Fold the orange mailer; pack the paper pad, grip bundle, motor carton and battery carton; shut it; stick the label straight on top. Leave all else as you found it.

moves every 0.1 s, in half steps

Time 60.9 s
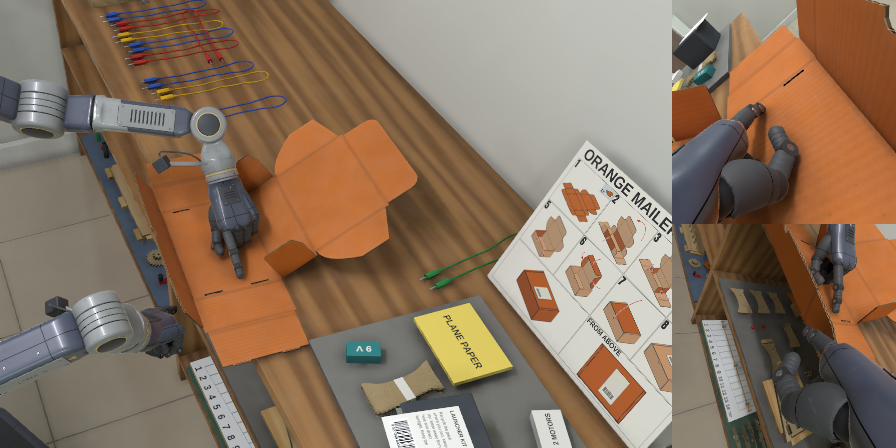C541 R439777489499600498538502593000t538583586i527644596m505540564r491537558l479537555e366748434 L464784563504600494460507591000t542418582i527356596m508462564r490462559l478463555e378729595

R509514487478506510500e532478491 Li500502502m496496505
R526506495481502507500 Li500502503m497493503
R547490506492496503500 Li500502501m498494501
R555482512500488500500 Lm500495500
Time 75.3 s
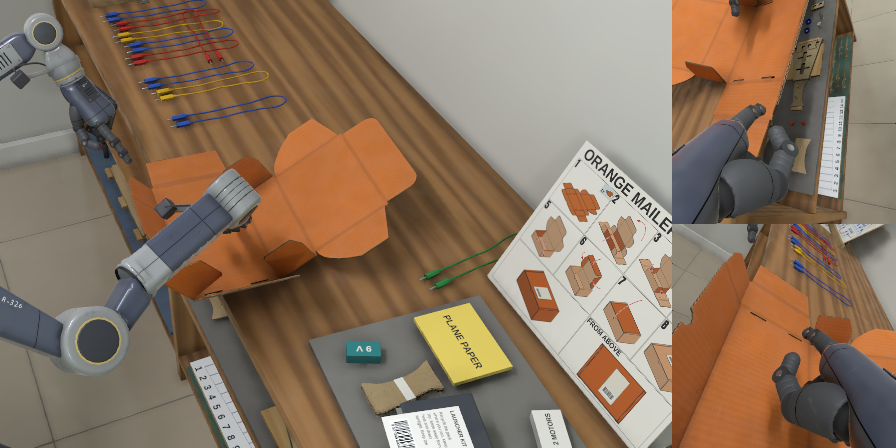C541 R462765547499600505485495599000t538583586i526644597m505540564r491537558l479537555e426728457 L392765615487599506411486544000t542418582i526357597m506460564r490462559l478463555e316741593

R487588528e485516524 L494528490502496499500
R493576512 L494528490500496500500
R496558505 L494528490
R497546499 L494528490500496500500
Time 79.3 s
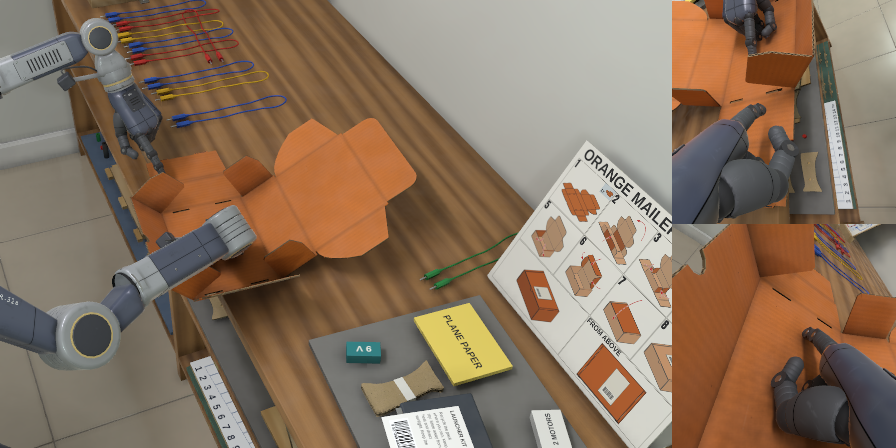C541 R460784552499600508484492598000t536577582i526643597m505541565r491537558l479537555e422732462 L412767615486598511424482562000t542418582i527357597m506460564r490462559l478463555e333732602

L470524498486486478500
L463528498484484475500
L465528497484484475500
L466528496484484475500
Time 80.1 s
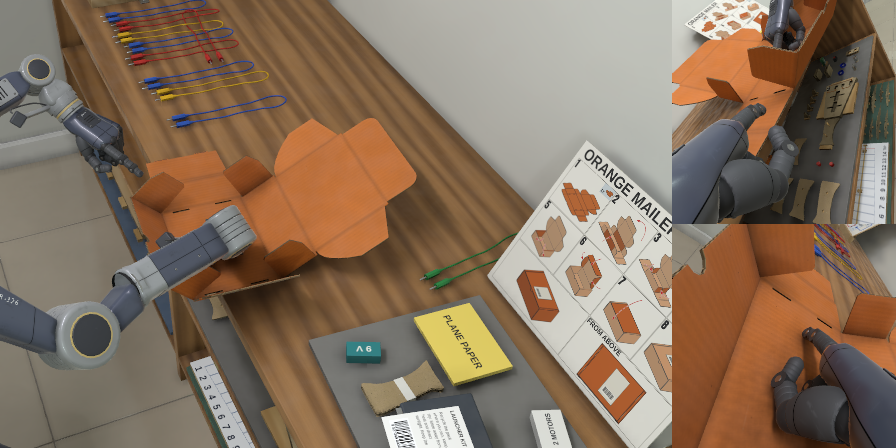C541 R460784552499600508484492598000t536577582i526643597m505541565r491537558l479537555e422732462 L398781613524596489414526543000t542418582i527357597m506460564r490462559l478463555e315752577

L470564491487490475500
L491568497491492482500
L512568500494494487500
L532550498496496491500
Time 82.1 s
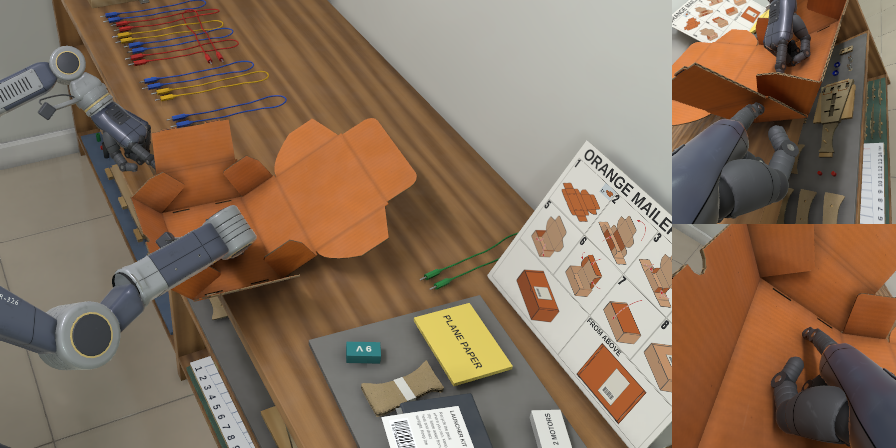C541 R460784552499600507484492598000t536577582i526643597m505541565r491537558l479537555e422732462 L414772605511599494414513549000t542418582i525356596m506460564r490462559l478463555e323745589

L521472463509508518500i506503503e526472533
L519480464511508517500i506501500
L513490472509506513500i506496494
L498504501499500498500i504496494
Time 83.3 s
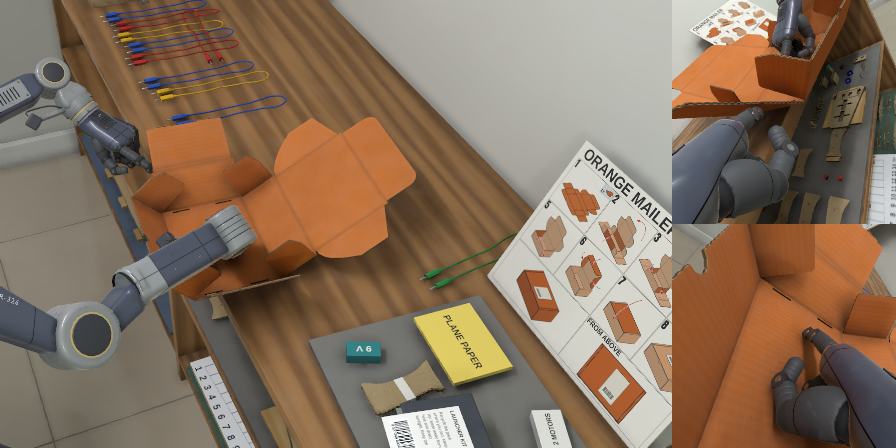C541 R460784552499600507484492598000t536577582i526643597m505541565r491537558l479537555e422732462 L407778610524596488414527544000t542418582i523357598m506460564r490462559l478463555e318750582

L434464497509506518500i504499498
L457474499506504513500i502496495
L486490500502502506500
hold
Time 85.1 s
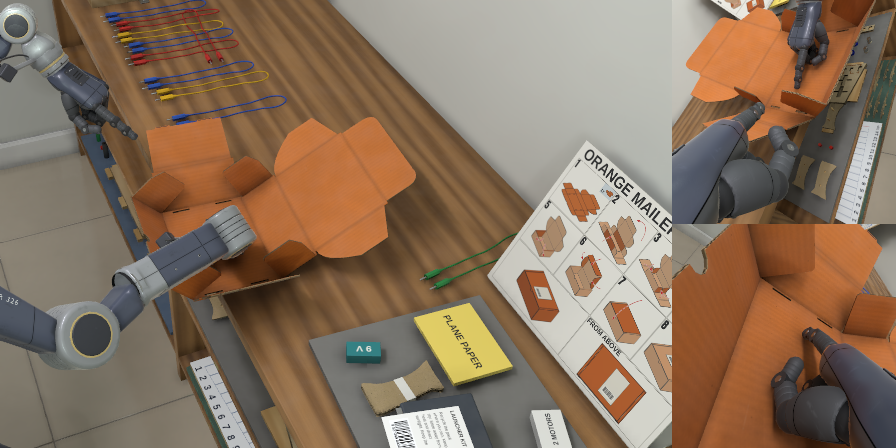C541 R460784552499600507484493599000t536577582i526643597m505541566r491537558l479537555e422732462 L397748605500600500403500525000t542418582i527355595m506460564r490462559l478463555e314743591

L567444500503484515500e562440570
L585454507501488513500e577434564
L594456509503488512500e587430554
L594460509503488512500e590430540
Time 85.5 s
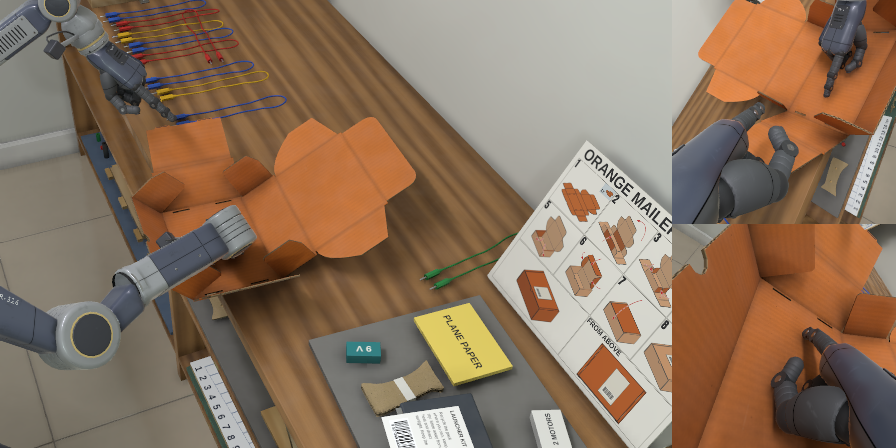C541 R460784552499600507484493598000t536577582i526643597m505541565r491537558l479537555e422732462 L415737606489599502402489515000t542418582i527355595m506460564r490462559l478463555e330729604

L594478506502492511500e588440522
L596496502501496509500e585450507
L600512500501498509500e585456495
L600520497503500508500e586458485
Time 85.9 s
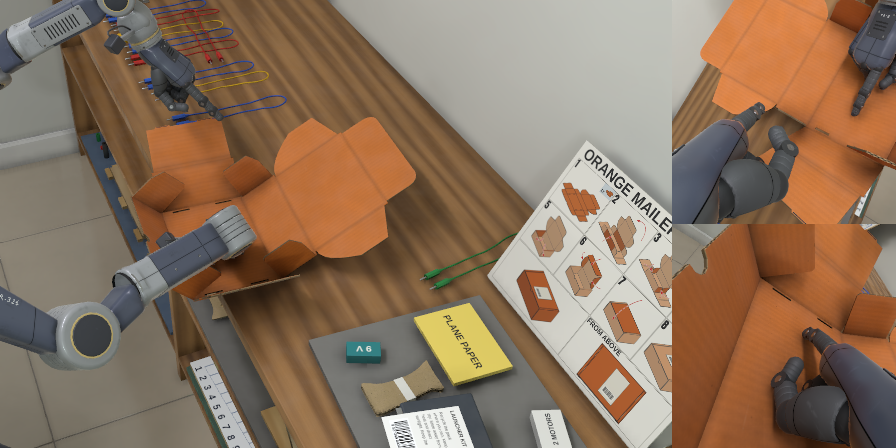C541 R460784552499600508484492598000t536577582i526643597m505541566r491537558l479537555e422732462 L436736606481598501403481512000t542418582i527355595m506460564r490462559l478463555e350717607

L600524497503500508500
L597526499503500508500
L590524499503500508500
L585522500503500508500
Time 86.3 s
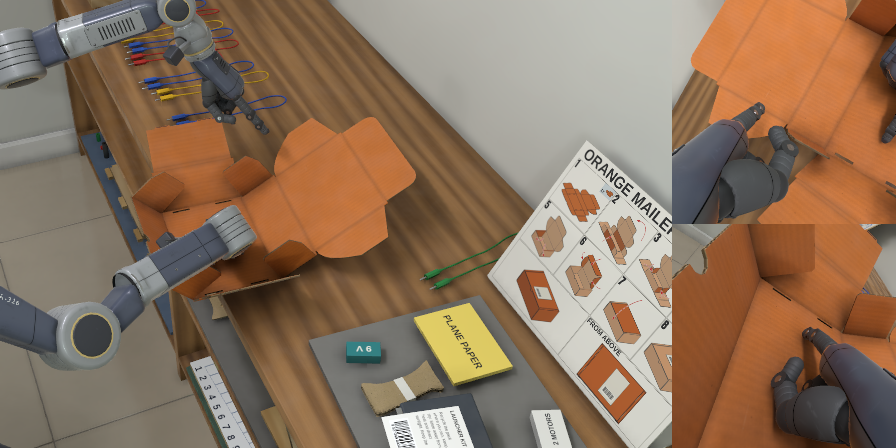C541 R460784552499600508484492598000t536577582i526643597m505541566r491537558l479537555e422732462 L456741606474596502404474512000t542418582i527355595m506460564r490462559l478463555e370706599

L562516500
L526510500
L502506503502502499500
hold
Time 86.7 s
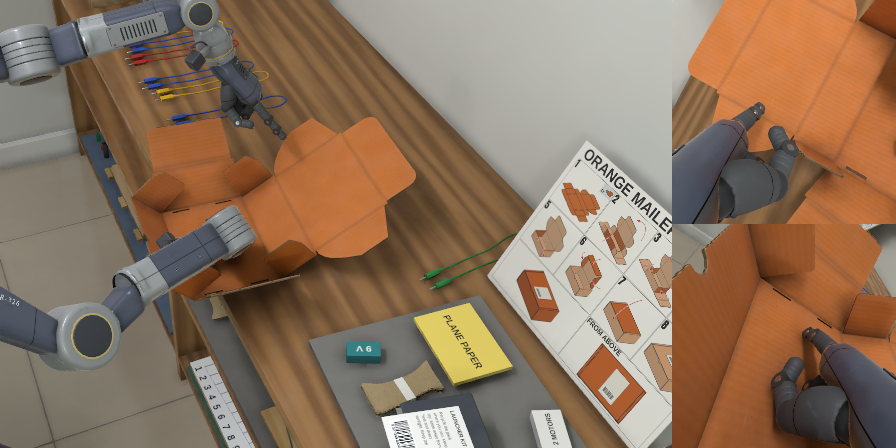C541 R460784552499600508484492598000t536577582i526643597m505541566r491537558l479537555e422732462 L462742605473596503405472512000t542418582i527355595m506460564r490462559l478463555e378701593

hold
L500502500t501502503i500501501
Lt507518523i499502502m500498514r500501506l500500501
Lt501560542i496509508m499480540r499495531l500502514
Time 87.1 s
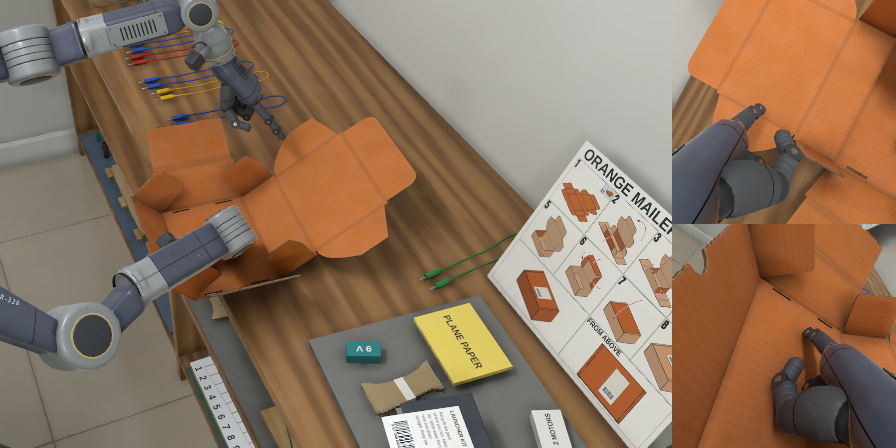C541 R460784552499600508484492598000t536577582i526643597m505541566r491537558l479537555e422732462 L462743606473596504405473512003t546426595i526357597m506460572r490463562l478463555e378701593

Lt482597531i495512510m499440550r497460554l497484543
Lt468598505i496509507m499420532r495422545l493440546
Lt473563488i498507504m499433507r497414516l489414517
Lt486531483m500465494r500443493l493427488
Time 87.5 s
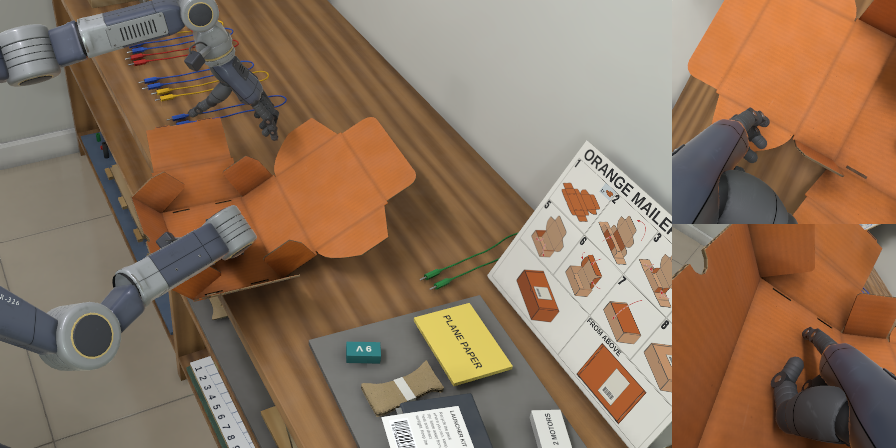C541 R460784552499600508484492598000t536577582i526643597m505541566r491537558l479537555e422732462 L462743606473596504405473512096t518529613i521369606m504381613r486384613l470396601e378701593

Lt497511490m500484493r502477490l498465479
Lt499505495m500492496r501492495l501489489
hold
Lt499500499
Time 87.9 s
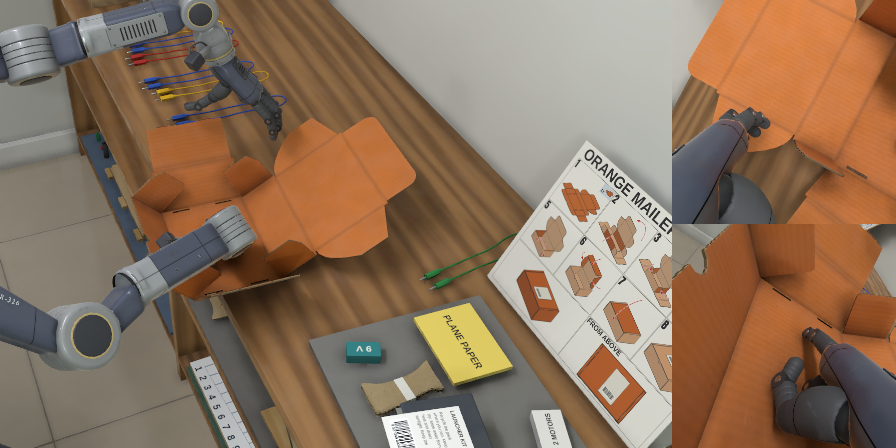C541 R460784552499600508484492598000t536577582i526643597m505541566r491537558l479537555e422732462 L462743606473596504405473512096t516536607i521370607m504370608r487370605l470376584e378701593

Lt499499499i500501501m500500501r500500501l500500501
L499518498500500504500t499495504i500505504m500505504r500505504l501503504
L500544496501498509500
L498550494501500509500t500496504i500505504m500505504r500505504l501504504
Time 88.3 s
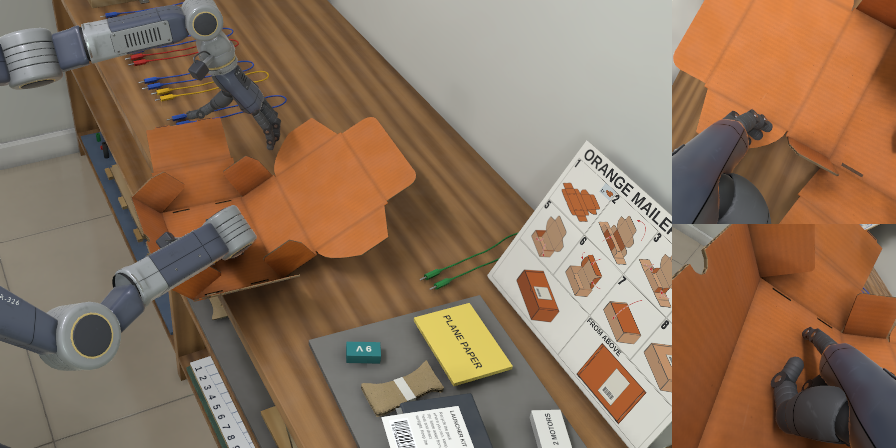C541 R460784552499600508484492598000t536577582i526643597m505541566r491537558l479537555e422732462 L462749605469595504406468512096t515532610i521374610m504374612r487374608l470378587e379701592

L495538496t500497503i500503503m500503503
L495528496t500500501i500499500m500499500
L494526499t500494503i500503502m500502501
L493524497t500499501i500501501m500501501
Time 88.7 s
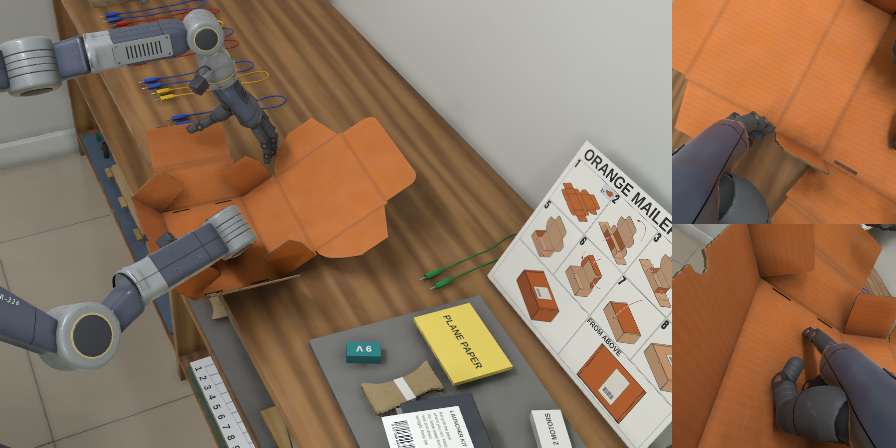C541 R460784552499600508484492598000t536577582i526643597m505541566r491537558l479537555e422732462 L461755604468595504406468512096t515529613i521377612m504376613r487376610l471381589e379705591

L490520495t500496502i500504502m500503501
L487512494t500491504i500507503m500504501
L481502493t500502499i500499500m500499500l500500501
L481496489500496500500i500497499m500498500e478510517
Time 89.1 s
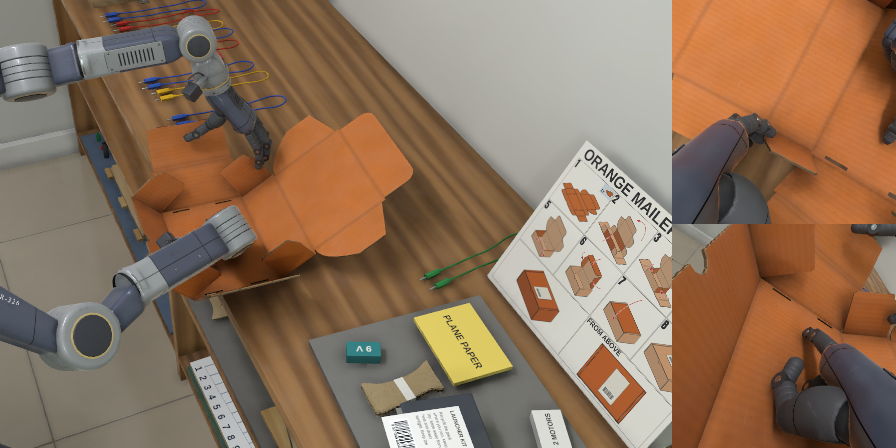C541 R460784552499600508484492598000t536577582i526643597m505541566r491537558l479537555e422732462 L458756603468595504406468512096t515525615i521379614m504378614r487376610l471380590e375709593

L480494484500490500500
L483494478499486498500m500499500
L484496475498484497500l500500499
L485500474500482496500
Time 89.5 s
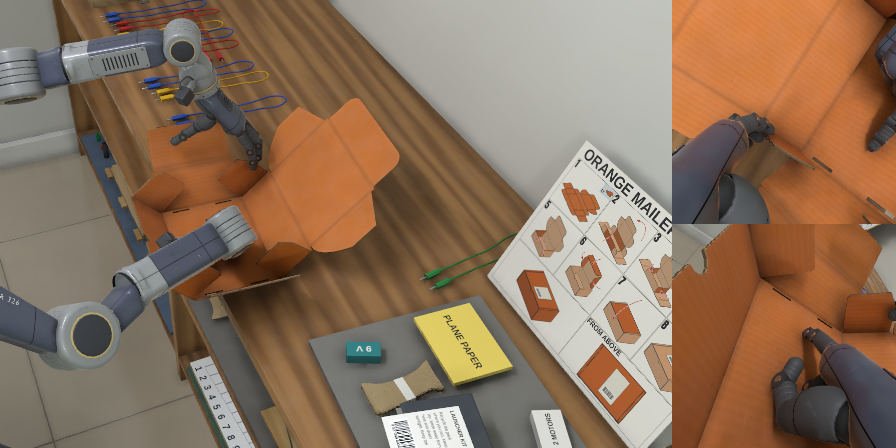C541 R460784552499600508484492598000t536577582i526643597m505541566r491537558l479537555e422732462 L454755598470595500405470501096t515530613i521377613m503376614r487376610l471381590e370713596

L487502475501482494500m501500500l500499499
L488502474500480493500l501500501
L487504473500480493500m501501500
L487506473500480493500l500500501
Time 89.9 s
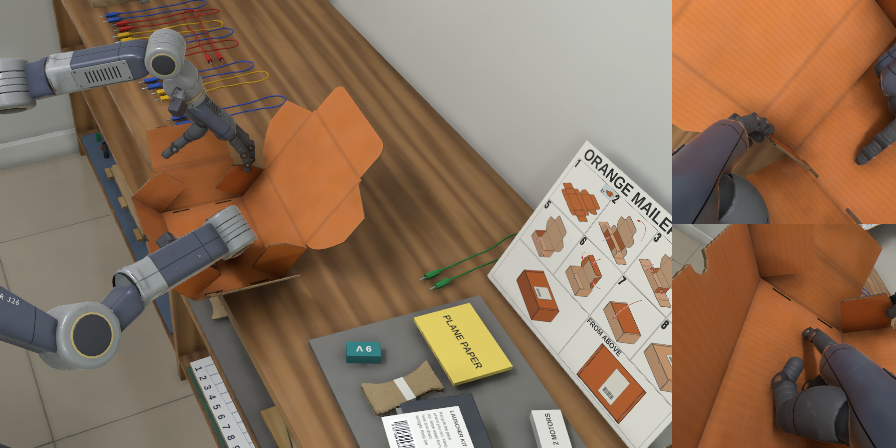C541 R460784552499600508484492598000t536577582i526643597m505541566r491537558l479537555e422732462 L451756592476597497404476486096t515530613i521376613m503376614r487376610l471381591e364719597

L490506473500478493500m502501500
L490508473502478492500i499501500
L492508472502480492500
L488510474502482492500
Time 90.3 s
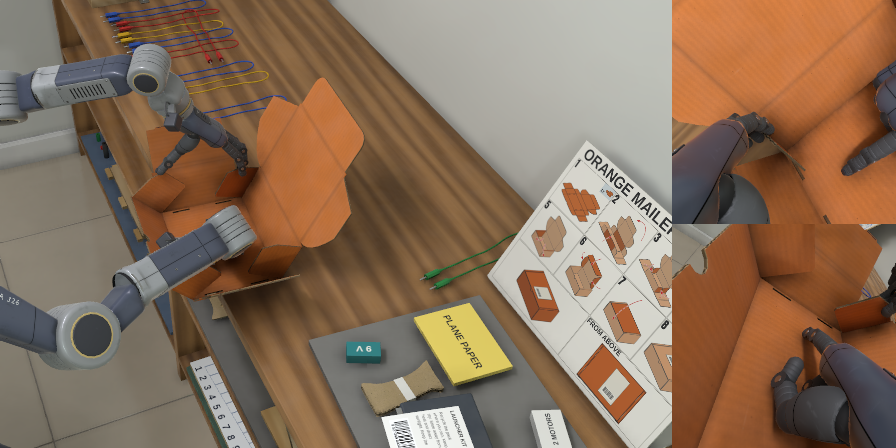C541 R460784552499600508484492598000t536577582i526643597m505541566r491537558l479537555e422732462 L450758587483598495406483470096t515530613i521377613m504376614r487376610l471380590e360725596

L485510476501486494500
L480510480501492497500
L477510486e483510504
L480508491i499502501
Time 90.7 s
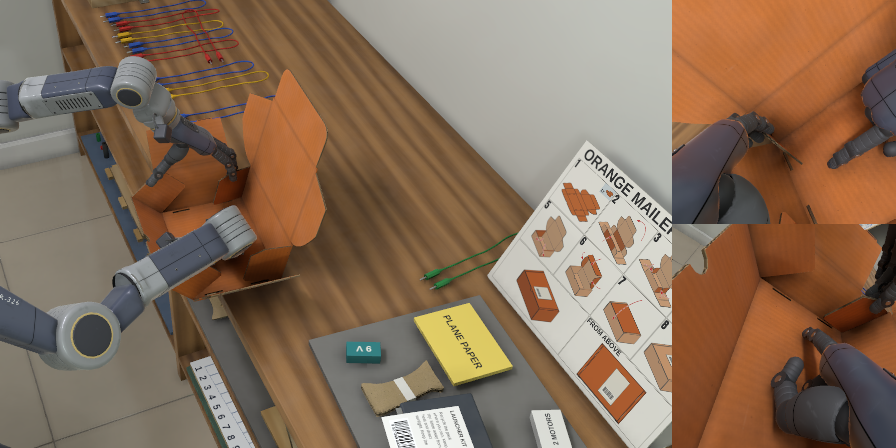C541 R460784552499600508484492598000t536577582i526643597m505541566r491537558l479537555e422732462 L445759583486599494408485465096t515530613i521376612m504376614r487376610l471380590e356729595

hold
hold
L500502500499500503500t500499500m502501501r500501501l500499499
Lt500493505i500509507m501509507r500509507l501506506
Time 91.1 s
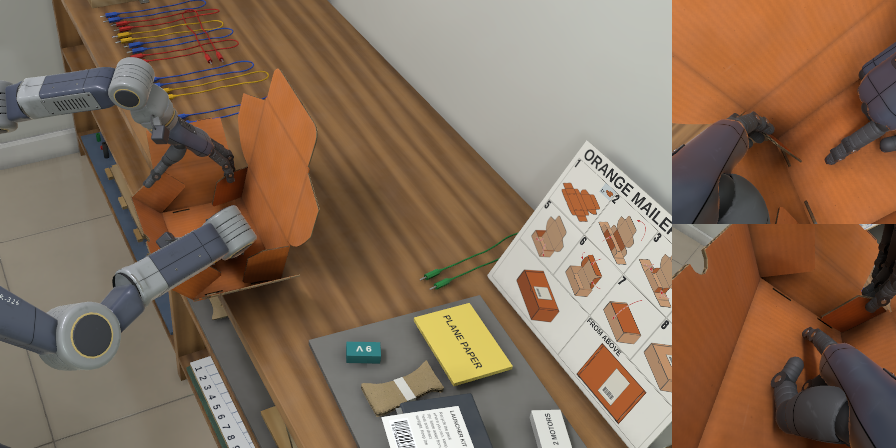C541 R460784552499600508484492598000t536577582i526643597m505541566r491537558l479537555e422732462 L444760583486599494408485464096t515530613i521377613m504377614r487376611l471380589e355730596

L499500498498500504500t500491506i500502501m501500500r500505504l501504504
L499500498499500506500t500487506i499506503m500503500r500504503l501504504
L499500498499500506500t501474507i499513504m500506500r500503501l500503503
L499500498499500506500t502465507i499519507m501511503
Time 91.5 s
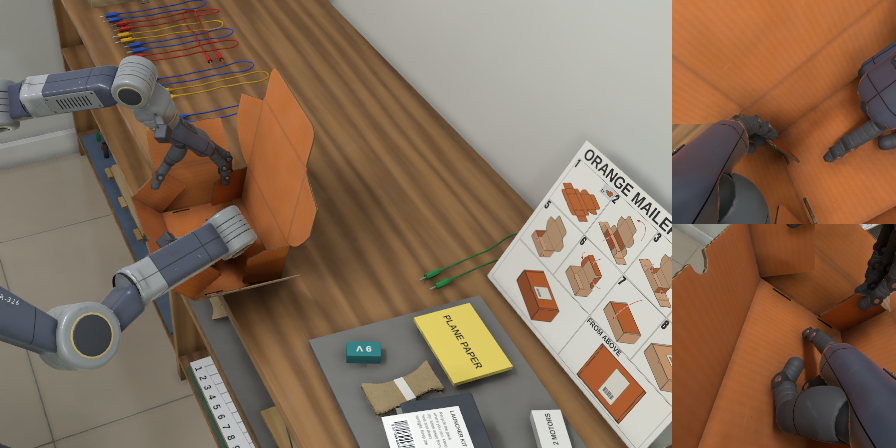C541 R460784552499600508484492598000t536577582i526643597m505541566r491537558l479537555e422732462 L444760583483598493409481464096t515509622i522387618m503383616r488383615l472386595e356729596

L499500498498500504500t502470505m501509503
L499502498498500504500t501479502i499512504m502507503r500502502l500502502
L497502499497500507500t500488500i499509502m502504502
Lt500492499i499508502m502504502
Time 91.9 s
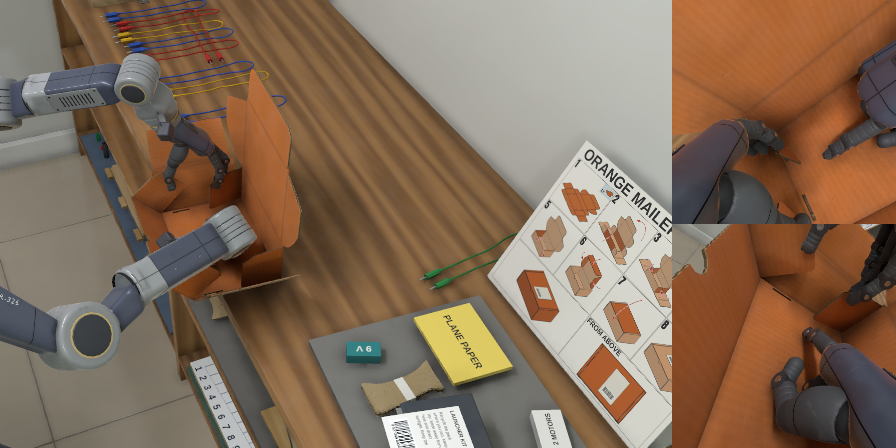C541 R460784552499600508484492598000t536577582i526643597m505541566r491537558l479537555e422732462 L444759583480598492409478464070t516481625i522399622m502392620r488385617l472388597e358728596

Lt499537494i499489498m502494502
Lt499540494i499486497m503493502
Li498483495m503492501
Li498489496m503496501
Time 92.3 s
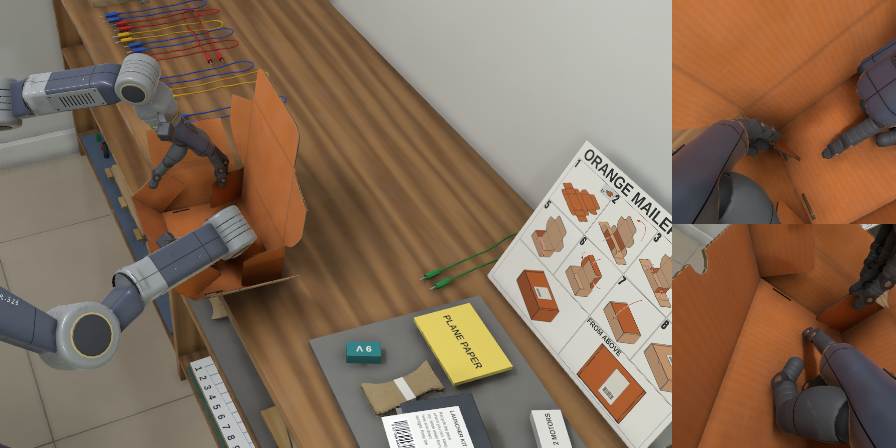C541 R460784552499600508484492598000t536577582i526643597m505541566r491537558l479537555e422732462 L444759582480598492409478464096t515518620i522384619m503384622r488386618l472388597e358728596

Lm503498500
L500502500500502500500i498498499m503500500
Lt500501500i498500500m503501500
Lt499500501
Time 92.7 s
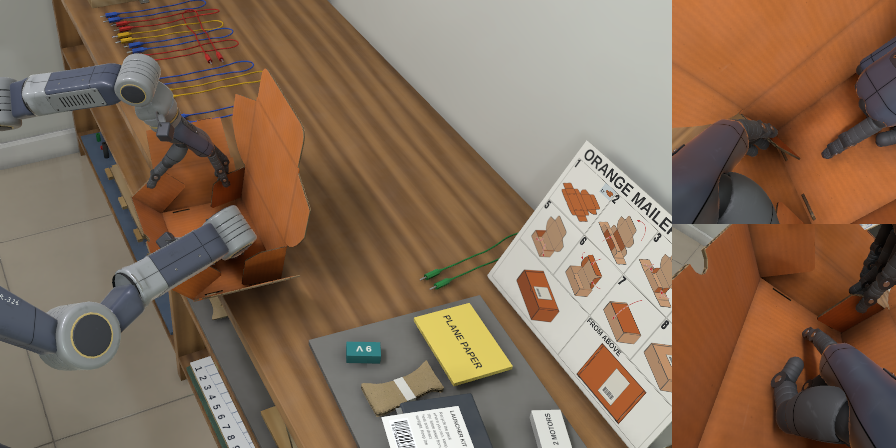C541 R460784552499600508484492598000t536577582i526643597m505541566r491537558l479537555e422732462 L444760582480598492409478464096t515520619i522379617m503383622r488386618l472388597e358728596

hold
Lt499501500
Lt500502499i498501500m503500500
hold
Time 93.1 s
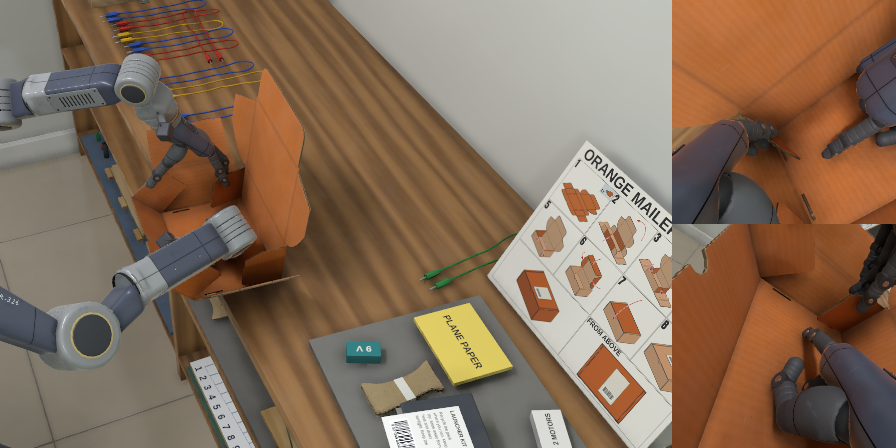C541 R460784552499600508484492598000t536577582i526643597m505541566r491537558l479537555e422732462 L444760582480598492409478464096t514521619i522380617m503383622r488386618l472388597e358728596

hold
hold
hold
hold
L499502498
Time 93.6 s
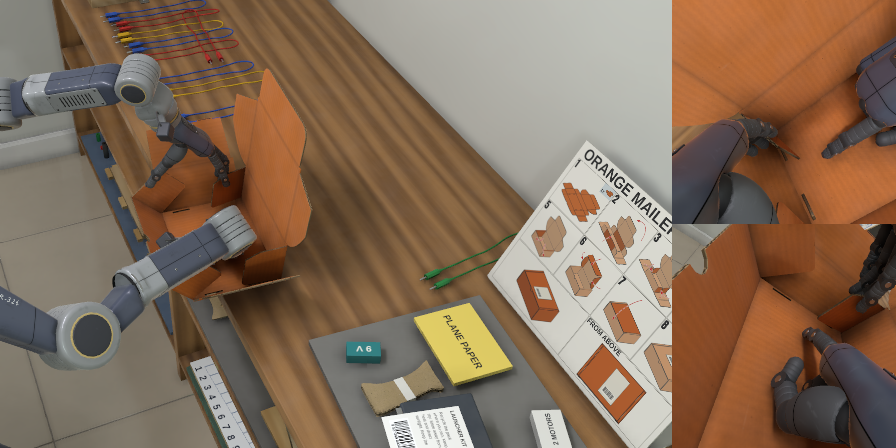C541 R460784552499600508484492598000t536577582i526643597m505541566r491537558l479537555e422732462 L444760582480598492409478464096t515522619i522380617m504383621r488386618l472388597e358728596

R498516494 L498504497
R499488491 L495506496
R499458491t501508502i501500500m500499497l499500500 L494506499
R501430494t499511499m500498495 L494506499
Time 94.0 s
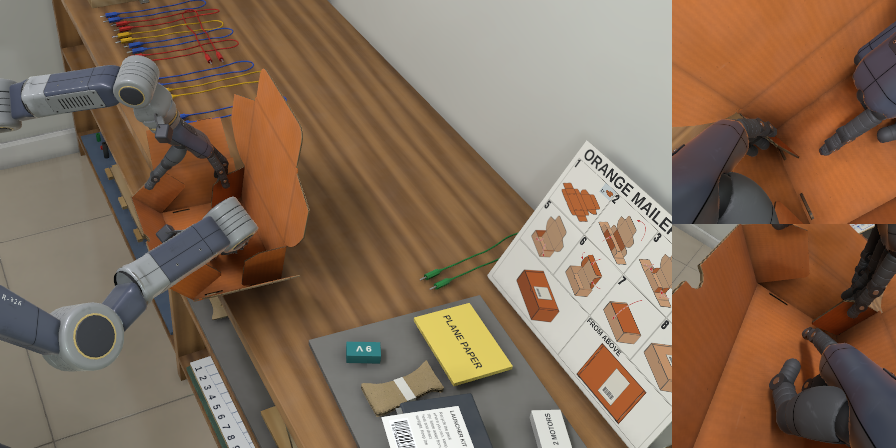C541 R461779551499600505484494599000t536579586i527643597m505541565r491537558l479537555e423732461 L443760582480598492409479465096t515522619i522379616m504384622r488386618l472388597e357729595

R502420492t501508499m500499496 L496504498
R501422480500502500500t502502501m500500499e519480478 Li498501501
R499426465t502499502m500500501
R494430447500504500500 Li498502501m502499499
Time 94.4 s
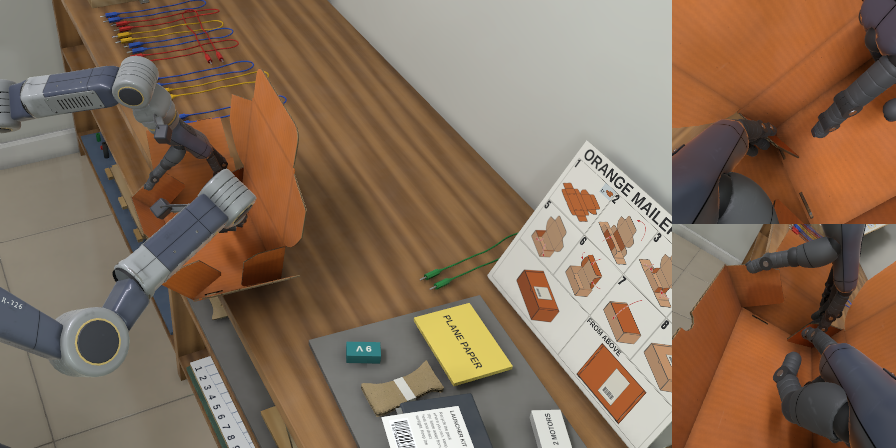C541 R461762546500600506485494599000t538584586i527643597m505540563r490537558l478537555e426728456 L443760582480598492409479465096t515522619i522378616m504384622r488386618l472388597e356729595

R484440434503508501500 Li498503502m502498499
R454474437508510502500 Lm502497499
R424504444513512501500
R408518450514514503500 Li498503502m502497499
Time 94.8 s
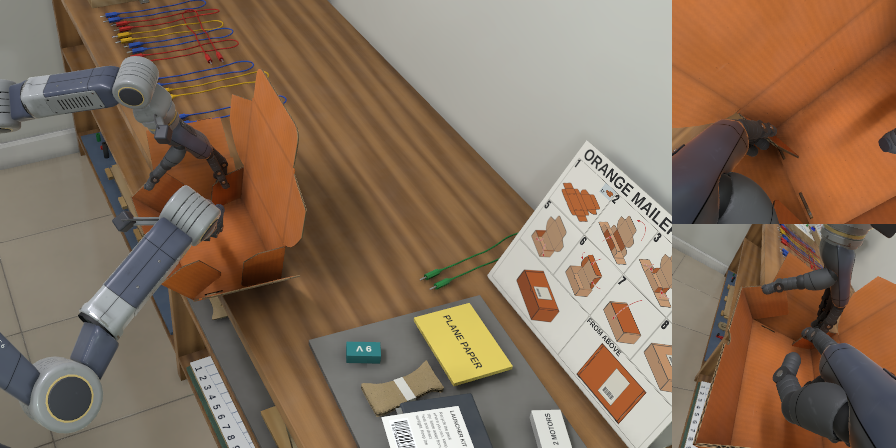C541 R449758533500599513494487599000t538584586i527643597m505540564r490537558l478537555e419738442 L443760582480598492409479465096t515522619i522378616m503384622r488386618l472388597e356729595

R408520452516514502500e399576446 Li498504502
R413532468520516501500e381574463 Li498505502m502497499
R422544486522516500500e358570487 Lm503496499
R432550501522516500500e352558507 Li498500500
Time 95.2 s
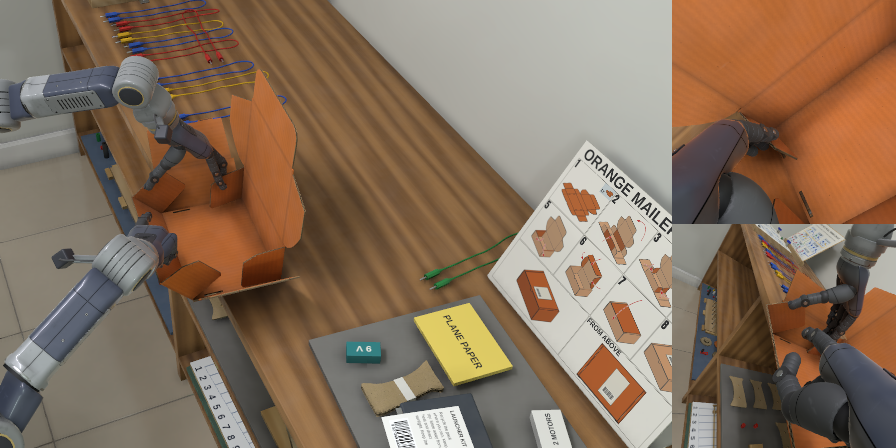C541 R431765528502596528506472596000t538584586i527643597m505540564r490537558l478537555e392755434 L443760582480598492409478464096t515522619i522383619m503383622r488386618l472388597e356729595

R443554511522516500500e348540522 Li498497498
R451550517521514499500e346526549 Li498495497m503500499
R462540522519514497500e350506585 Lm503502500
R467536523518512498500e364488602 Lm503503501
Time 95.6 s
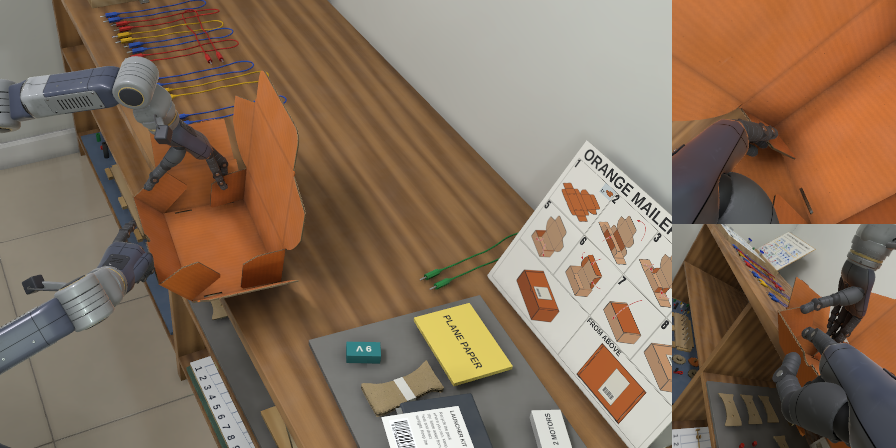C541 R422775533508590542516457589000t538584586i527643597m505540564r490537558l478537555e358760446 L443761582480598492409478465096t514522619i521381618m504382621r488386618l472388597e357729595

R469540529517512501500e392474587
R470548543521514503500e425472553
R474552555524514504500e451478531
R476554558525514505500e469484522 Li498497498
